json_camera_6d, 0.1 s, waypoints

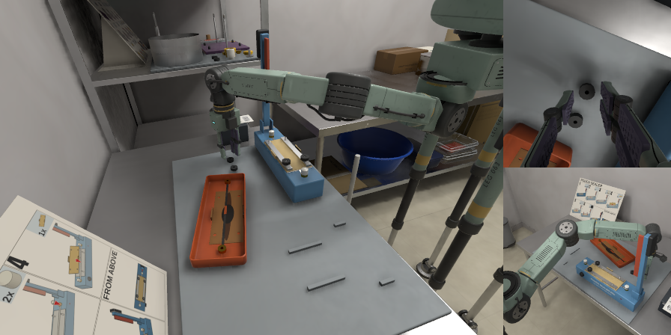R -77 -56 872, 6 84 55, 81 -37 47, 36. Base. Camera 1281, -6 -83 -55
{"arm": {"position": [-0.077, -0.056, 0.872], "rotation": [-0.589, -0.411, 0.696, 0.806, -0.366, 0.466], "gripper": 0.036}, "base": [0.000, 0.000, 0.000]}

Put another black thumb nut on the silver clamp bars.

{"arm": {"position": [-0.076, -0.038, 0.884], "rotation": [-0.580, -0.415, 0.701, 0.812, -0.361, 0.458], "gripper": 0.036}, "base": [0.000, 0.000, 0.000]}
